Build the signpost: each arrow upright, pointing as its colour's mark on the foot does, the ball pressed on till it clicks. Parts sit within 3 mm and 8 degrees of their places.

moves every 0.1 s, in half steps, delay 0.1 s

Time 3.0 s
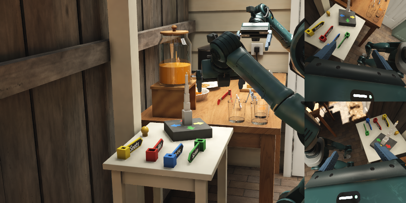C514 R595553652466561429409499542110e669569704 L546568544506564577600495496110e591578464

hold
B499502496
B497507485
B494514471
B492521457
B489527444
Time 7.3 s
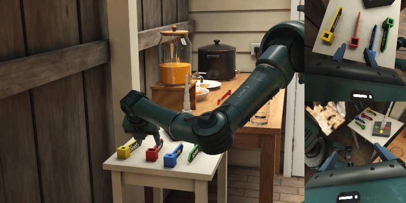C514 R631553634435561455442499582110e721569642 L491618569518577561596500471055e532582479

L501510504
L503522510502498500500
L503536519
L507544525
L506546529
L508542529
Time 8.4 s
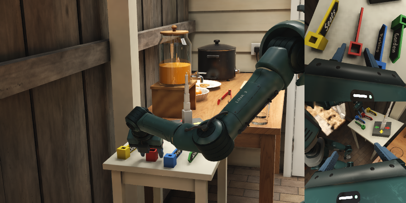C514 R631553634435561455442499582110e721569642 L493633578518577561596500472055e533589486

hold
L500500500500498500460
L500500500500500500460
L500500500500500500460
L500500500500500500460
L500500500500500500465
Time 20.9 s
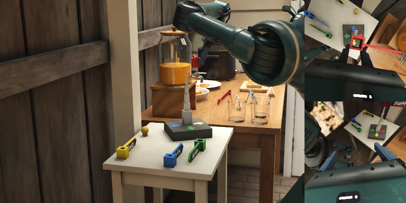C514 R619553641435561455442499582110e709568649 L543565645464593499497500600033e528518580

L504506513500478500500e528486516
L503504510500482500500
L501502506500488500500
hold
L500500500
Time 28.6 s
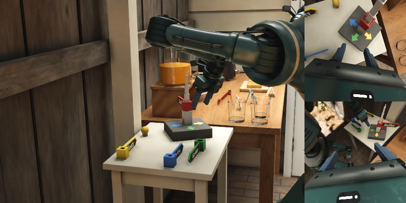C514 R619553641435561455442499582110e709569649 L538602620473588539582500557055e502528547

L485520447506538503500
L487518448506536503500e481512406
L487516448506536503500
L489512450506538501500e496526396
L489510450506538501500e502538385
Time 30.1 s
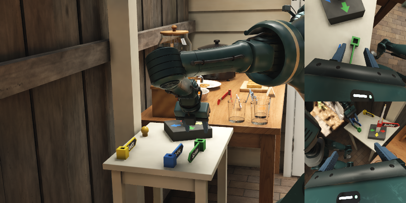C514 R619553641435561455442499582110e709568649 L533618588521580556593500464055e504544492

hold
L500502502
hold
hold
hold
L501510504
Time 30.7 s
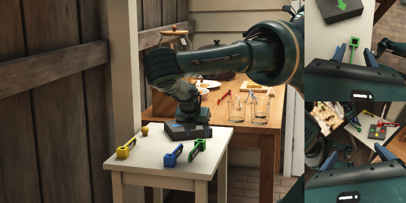C514 R619553641435561455442499582110e709568649 L534620590522580555593500463055e503544494

L501522508500498498500
L504534515
L505540521
L509540525
L511536524
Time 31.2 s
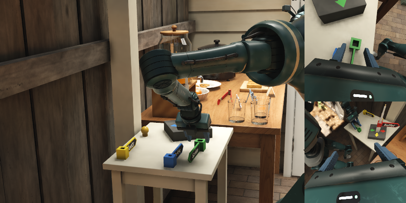C514 R619553641435561455442499582110e709568649 L535629594522580556593500464055e500547503

L510530518
L504520513
L503510506
hold
hold
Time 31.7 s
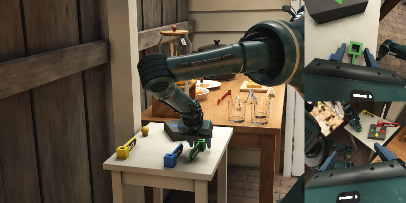C514 R619553641435561455442499582110e709568649 L536633597522580556593500464055e499550508

hold
L498500500500498500460
L498500500500500500460
L500500500500500500460
L500500502500500500460
hold
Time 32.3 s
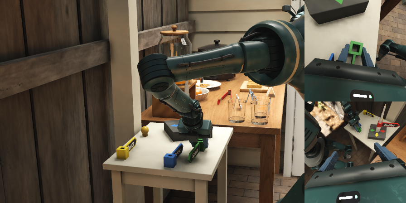C514 R619553641435561455442499582110e709568649 L536633597521580556593500464034e499550508

L500500500
L500490500
L500472500
L499446504500498500500e502476488
L499418510500496500500e503468482
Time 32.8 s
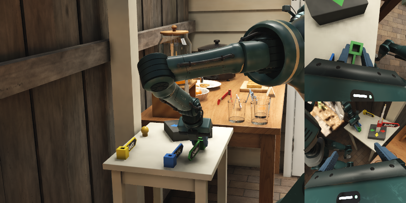C514 R619553641435561455442499582110e709568649 L536629597521580556593500464033e499547506

L497400518500492500500e503468480
L499392524500490500500e499472490
L498394530500488500500e501470504
L497394536500486500500
L498396540500484502500
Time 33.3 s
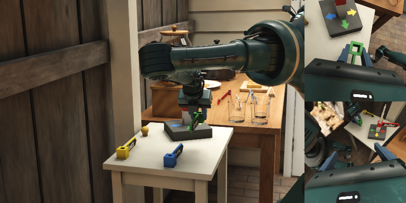C514 R619553641435561455442499582110e709569649 L536602603516580558596500473033e499539505

L498398544500480502500
L499402550500478500500
L498404558500476500500e497450564
L497416566500472500500e502444575
L496434572500468500500
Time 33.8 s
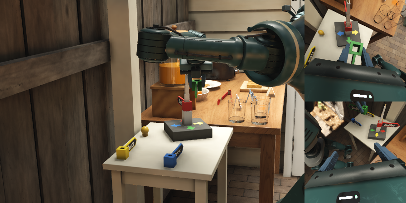C514 R619552641435561455442499582110e709568649 L535575617504580559600500492033e499527520

L496454570500470500500
L497470562502474500500
L497486550502478500500
L497494536500484500500
L499498522500490500500
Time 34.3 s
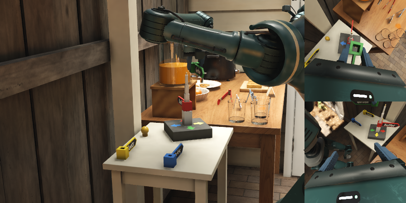C514 R619553641435561455442499582110e709568649 L535566633490580559599500517033e502520537

hold
hold
hold
hold
hold
L492500511
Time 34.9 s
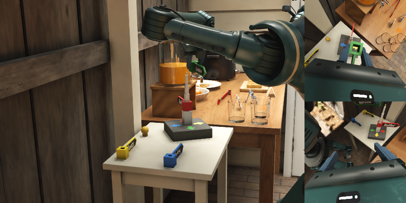C514 R619553641435561455442499582110e709568649 L534566634488580559598500520033e502520538

L484498524500498500500
L477498535
L474498541500498500500
L477510533e505500521
L484526524
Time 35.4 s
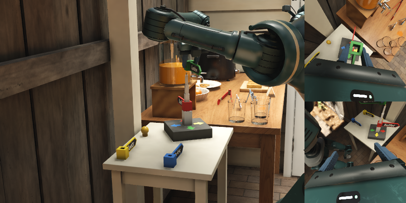C514 R619553641435561455442499582110e709568649 L529566642488580558598500521033e503521543

L492544511
L497558504
L500568500
L500568498
L502558498
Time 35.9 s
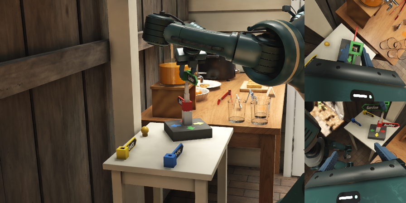C514 R619553641435561455442499582110e709568649 L528580644487580558598500521033e502527546

L502546498e499516506
L502528500
L500514500
hold
hold
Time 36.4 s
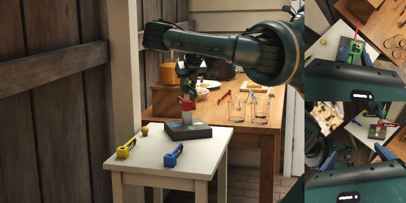C514 R619553641435561455442499582110e709568649 L528589644487580558598500521033e502530547

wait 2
L498502500
L498504500
L500508500
L500510500
L500512500
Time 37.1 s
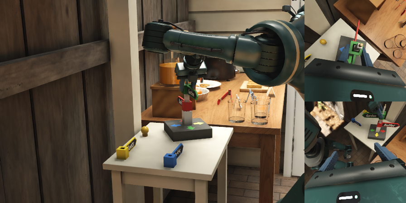C514 R619553641435561455442499582110e709568649 L528590644487580558598500521033e502531547

L500512500
L500512500
L500512500
L500512500
L500510500
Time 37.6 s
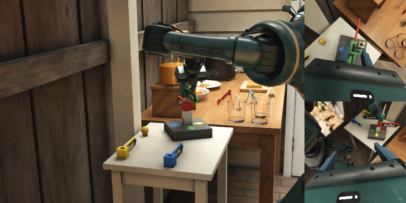C514 R619553641435561455442499582110e709568649 L528593644487580558598500521033e502533547

L500510500
L500510500
L500512500
L500512500
L500512500
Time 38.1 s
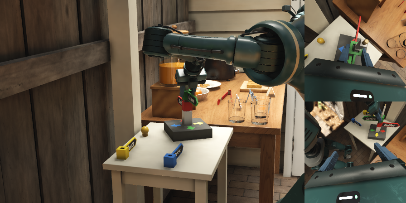C514 R619553641435561455442499582110e709568649 L528596644487580558598500521033e502534548

L500510500
L500510500
L500508500
hold
hold
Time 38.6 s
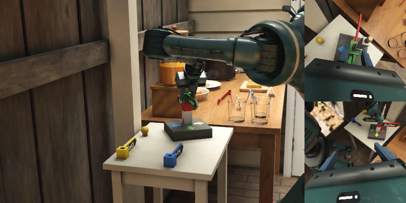C514 R619553641435561455442499582110e709568649 L528598644487580559598501521033e502535548

L500504498500500498522
hold
hold
hold
hold
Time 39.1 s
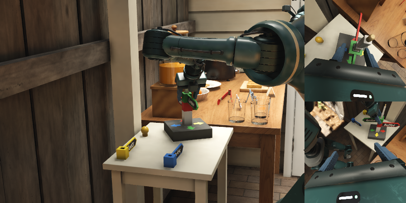C514 R619553641435561455442499582110e709568649 L528599644488580559598500521055e501536548

hold
L501492496
L504480488
L504460472500498500500e495474475
L502440454500496502500e494462459
L490438440500488502500
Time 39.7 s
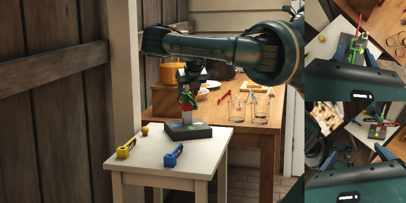C514 R619553641435561455442499582110e709568649 L528591638487580559597500522055e500531542

L471456433500476500500
L453482433500466500500
L446506436500462500500
L446524440500462500500e496510457
L446536438500460502500
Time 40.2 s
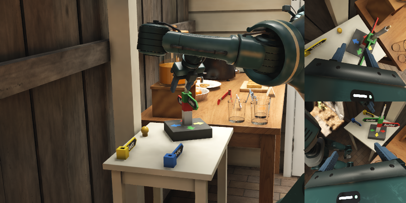C514 R619553641435561455442499582110e709568649 L517588621470580553587500549055e498531527

L445544434502462502500
L444554425502462502500
L443558419500462502500
L445554420500462502500e503522450
L443550419502462502500
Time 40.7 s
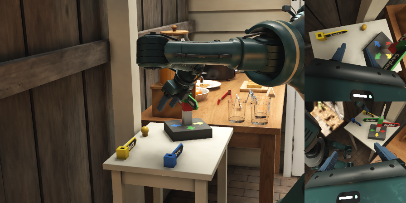C514 R619553641435561455442499582110e709568649 L502601601452578540564500577055e498538514

L442544421502462502500
L440544423500462500500
L435544428500462500500
L435548442500468502500
L439552461500476502500
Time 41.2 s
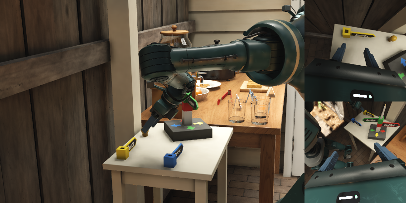C514 R619553641435561455442499582110e709568649 L485614581441577522535500594055e500543502

L450548479500486500500
L465536493500492500500
L480522501e496500518
hold
hold
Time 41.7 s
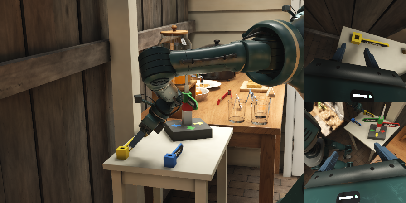C514 R619553641435561455442499582110e709568649 L477622579439577518528500596055e500544504

hold
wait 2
L496514501
L490530503
L481542507
L472546510
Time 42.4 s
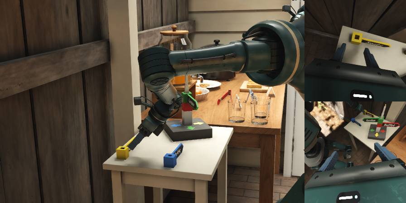C514 R619553641435561455442499582110e709568649 L476626579439577518528500596055e499546507

L475538509
L481528505
L490514503
hold
hold
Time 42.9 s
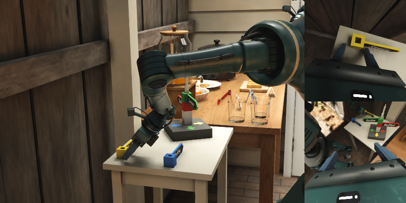C514 R619553641435561455442499582110e709568649 L470633581439577518528500596055e499548510

hold
L500500500498498500460
L500500500498498500460
L500498502500500500460
L500500500500500500460
L500500500500500500465
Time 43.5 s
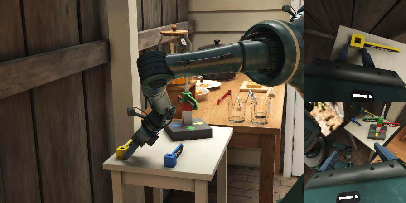C514 R619553641435561455442499582110e709568649 L470633581439577517528500596034e498548511

hold
L500490500
L502474500
L505450505500504500500
L515424510500508500500e504474474
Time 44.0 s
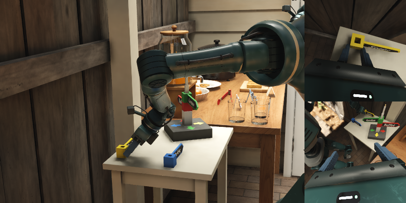C514 R619553641435561455442499582110e709568649 L471630581439577517528501596033e499546508

L524408517500512500500e504470470
L533402525500516500500e506476473
L540406530500520500500e507478479
L546408535500524502500e503480490
L549412537500526502500e502480498
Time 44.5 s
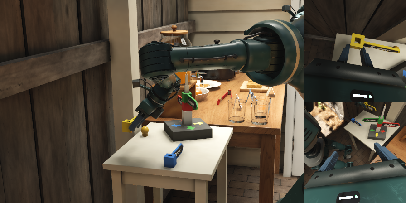C514 R619553641435561455442499582110e709568649 L479605587442577526542500591033e500540502

L553416540500526500500e499478504
L559416543500530500500
L564420545500530500500
L566428548500532500500
L570434550500534500500
